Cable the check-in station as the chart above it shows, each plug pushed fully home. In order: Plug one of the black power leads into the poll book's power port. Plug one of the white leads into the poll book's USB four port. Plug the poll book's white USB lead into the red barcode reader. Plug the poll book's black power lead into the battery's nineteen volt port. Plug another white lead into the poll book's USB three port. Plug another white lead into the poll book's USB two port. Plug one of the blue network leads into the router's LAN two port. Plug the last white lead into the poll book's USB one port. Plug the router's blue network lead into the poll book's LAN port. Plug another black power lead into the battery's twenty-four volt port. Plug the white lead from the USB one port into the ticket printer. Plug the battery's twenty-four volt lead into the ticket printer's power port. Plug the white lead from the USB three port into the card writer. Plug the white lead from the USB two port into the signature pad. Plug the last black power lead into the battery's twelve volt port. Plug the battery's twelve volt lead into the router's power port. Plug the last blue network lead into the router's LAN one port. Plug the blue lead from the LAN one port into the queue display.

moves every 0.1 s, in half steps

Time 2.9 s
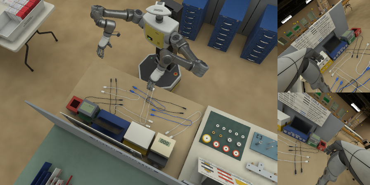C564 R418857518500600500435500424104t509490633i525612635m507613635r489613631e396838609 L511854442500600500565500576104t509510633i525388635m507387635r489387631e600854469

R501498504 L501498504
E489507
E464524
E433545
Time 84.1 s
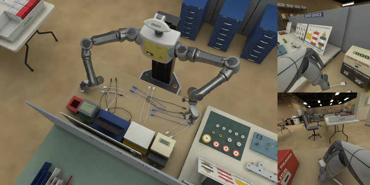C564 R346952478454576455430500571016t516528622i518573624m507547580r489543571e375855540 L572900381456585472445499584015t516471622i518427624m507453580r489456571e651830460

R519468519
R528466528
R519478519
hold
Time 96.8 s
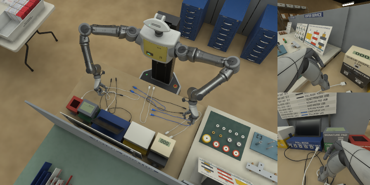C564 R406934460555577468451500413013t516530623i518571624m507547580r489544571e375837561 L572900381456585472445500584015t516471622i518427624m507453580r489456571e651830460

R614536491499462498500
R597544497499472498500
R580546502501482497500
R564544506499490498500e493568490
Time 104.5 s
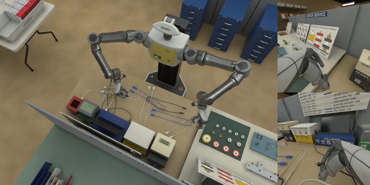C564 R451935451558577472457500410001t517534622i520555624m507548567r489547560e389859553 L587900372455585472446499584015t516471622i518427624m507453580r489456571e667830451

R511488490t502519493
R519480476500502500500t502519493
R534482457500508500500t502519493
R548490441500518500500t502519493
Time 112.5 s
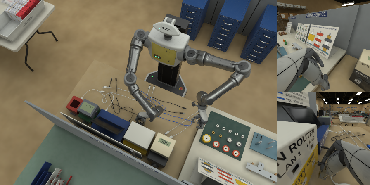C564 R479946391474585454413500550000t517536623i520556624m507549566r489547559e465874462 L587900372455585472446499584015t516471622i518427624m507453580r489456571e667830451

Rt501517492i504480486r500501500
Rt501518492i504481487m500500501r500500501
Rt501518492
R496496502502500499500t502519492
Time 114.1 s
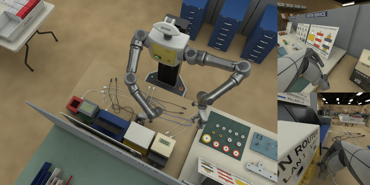C564 R478945389474586456413500550001t517534622i520554624m507549567r489546560e465874462 L587900372455585472446499584015t516471622i518427624m507453580r489456571e667830451

Rt505537480i509467469
R498498501t505538478i509466467
R496498497t505538478
R494500497t505538478i509465466
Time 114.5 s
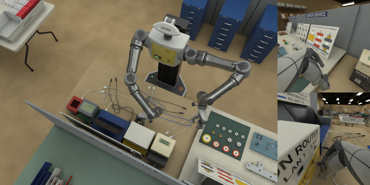C564 R478946389474586456413500549001t517536622i520556624m507549567r489546560e466874462 L588900372455585472446499584015t516471622i518427624m507453580r489456571e667830451

R491500491t505537478
R489500488t505536478
R487498484t504536478
R484498481t504535479
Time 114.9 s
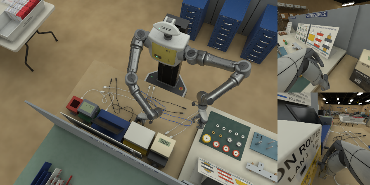C564 R477946387475586456413500549000t517537622i520557624m507549567r489546560e467874461 L588900372455585472446500584015t516471622i518427624m507453580r489456571e667830451

R486498487500500500500t504535479
Rt505535479
Rt505535478i510463466
Rt505535478
Rt504529484i508468475
R494498497t501512495i503486492
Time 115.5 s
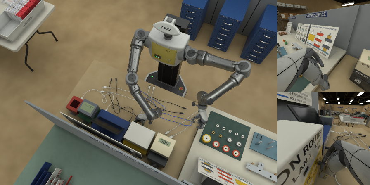C564 R477946387475586456413500549000t517537622i519558624m507549567r489546560e467874461 L588900372455585472446499584015t516471622i518427624m507453580r489456571e667830450

R500498504t500499500i500500501
R501498506i500501500
Rt500499500i500502500
Ri500502500
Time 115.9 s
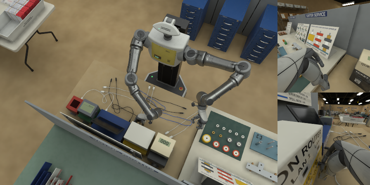C564 R477946387475586456413500549002t517535622i519558624m507549567r489546560e467874461 L587900371455585472446499584015t516471622i518427624m507453580r489456571e667830450

R503496505t500498500i500503500
R507476517t499494500i499509500m500500502r500499503
R514450531500498500500t499491500i498513500m500498507r500498506
R517444541500492500500t499495500i498509500m500498508r501497507e470450502
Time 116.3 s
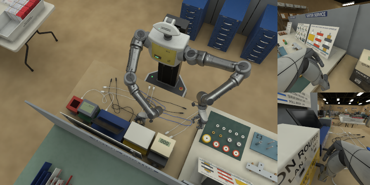C564 R479941390475586455413500549012t516530622i518568624m507548570r489545563e464871461 L587900372455585472446499584015t516471622i518427624m507453580r489456571e667830451

R519452544498484501500t500499500i499504500m500499508r500498507e470440502
R517466545498470501500t500502500m500500506e463440506
R513476547500456500500t500502500r500500503e448446513
R511482551500446500500t500502500
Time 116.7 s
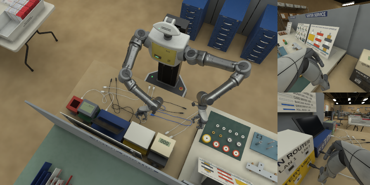C564 R483933399485585449404500529014t516529622i518572624m507547579r489543570e454858463 L588900372455585472446499584015t516471622i518427624m507453580r489456571e667830451

R508488554498442501500m500500501
R507490557497442499500
R507492557499442498500
R505496558499442498500
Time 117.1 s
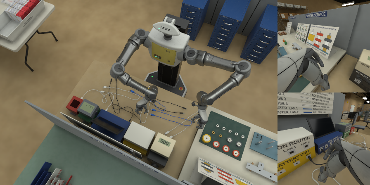C564 R486931410508584446401500485013t516530622i518572624m507547580r489543571e440849470 L587900372455585472446499584015t516471622i518427624m507453580r489456571e667830451

R505496556497440499500
R505498556497440499500
R505498556499442498500
R504500555499442498500e431486558
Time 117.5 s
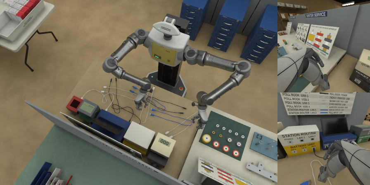C564 R489931422531583453417500444013t516530622i518572624m507547580r489543571e427843479 L587900372455585472446499584015t516471622i518427624m507453580r489456571e667830451

R504500555498442496500e430494566
R504500555498440496500e434488568
R504498552498440496500e446480564
R504500550498440496500e448486565
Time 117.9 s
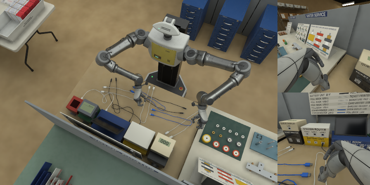C564 R491931434549582470448499414013t516530622i518572624m507547580r489543571e414840493 L587900372455585472446499584015t516471622i518427624m507453580r489456571e667830451

R504502552500440496500e447502571
R504502552500442496500e453510565
R505506549500442496500e467504549
R506508546500440496500e488490524
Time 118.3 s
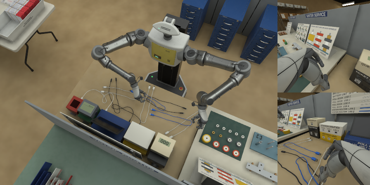C564 R493932446558581494489500401013t516530622i518572624m507547580r489543571e405840506 L587900372455585472446499584015t516471622i518427624m507453580r489456571e667830451

R511510546502440495500e509472495
R511512544502440495500
R511514544502440495500
R511518542503440496500e565456430
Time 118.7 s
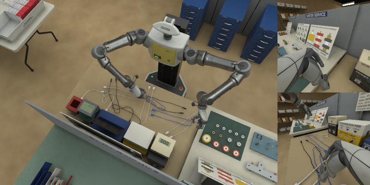C564 R496935457558579520533500406013t516530622i518572624m507547580r489543571e409833501 L587900372455585472446499584015t516471622i518427624m507453580r489456571e667830451

R511522542503440496500e573466424
R512524541501440497500e580480420
R514526540502442499500
R512526536504446500500
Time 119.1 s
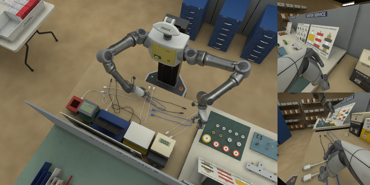C564 R498940467545578544570499429013t516530622i518572624m507547580r489543571e424829487 L587900372455585472446499584015t516471622i518427624m507453580r489456571e667830451

R512524532504454500500e571508438
R510526533502470499500e551512455
R512526536500484500500
R508518528
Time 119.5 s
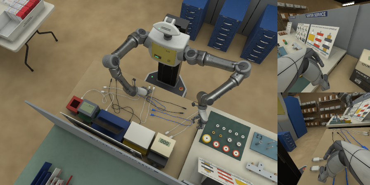C564 R500946475534576555585500448013t516530622i518572624m507547580r489543571e433831478 L588900372455585472446499584015t516471622i518427624m507453580r489456571e667830451

R502506512
hold
hold
hold
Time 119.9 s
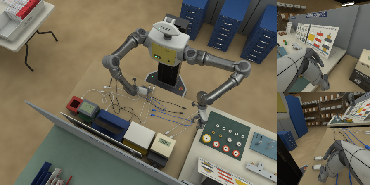C564 R500947476533576555586500448013t516530622i518572624m507547580r489543571e433832477 L587900372455585472446499584015t516471622i518427624m507453580r489456571e667830451

hold
R509516518
R519534533
R517538529
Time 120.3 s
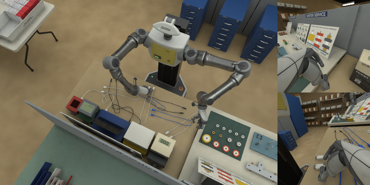C564 R503951479533576555586500448013t516530622i518572624m507547580r489543571e433836477 L587900372455585472446499584015t516471622i518427624m507453580r489456571e667830451

R508528516e503530492
R503516505e507516492
Re504506495
R499500503
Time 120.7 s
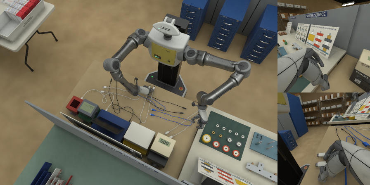C564 R504954481533576555586500448012t516530622i518571624m507547580r489543571e433840475 L587900372455585472446499584015t516471622i518427624m507453580r489456571e667830451

hold
Rt500501500i500498500
R499502503t501504500i501495500
hold
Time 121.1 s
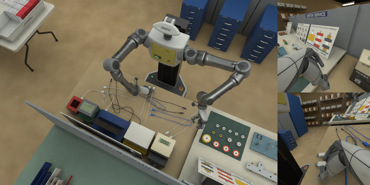C564 R504955481533576555586500448009t517533622i518568624m507547580r489543571e433840476 L587900372455585472446499584015t516471622i518427624m507453580r489456571e667830451

Rt501504500i501495500
Rt500504500i500495500
Ri500495500
Rt500502500i500497499
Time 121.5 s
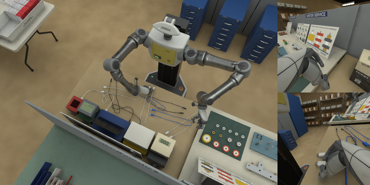C564 R504955481533577555586500448005t517535622i519565624m507547580r489543571e433840476 L587900372455585472446499584015t516471622i518427624m507453580r489456571e667830451

Rt500507498i501492497m500500498r500501498
Rt501512496i502488494m500500496r500500497
Rt501513496i502487494r500500497
Rt501518494i503484491m500500497r500500497
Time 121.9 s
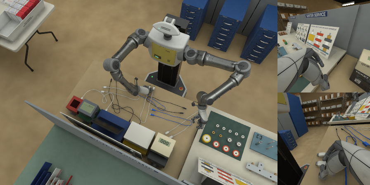C564 R504955481533577555586500448003t517535622i519563623m507547576r489543568e433840476 L587900372455585472446499584015t516471622i518427624m507453580r489456571e667830451

Rt502520492i504481489m500500497r500500497
Rt502521492m500500497r500500497
Rt502521492m500500497r500501497
Rt502521492m500500497r500501497
